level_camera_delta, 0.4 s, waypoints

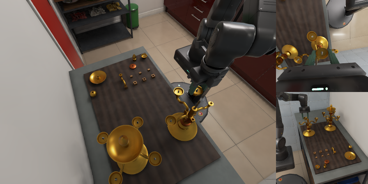R 212 444 289, -1 100 0, 95 1 32, 42. Base. Camera 1581, -4 84 54, 100 4 0

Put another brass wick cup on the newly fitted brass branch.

R583519474500485499490 B500500500
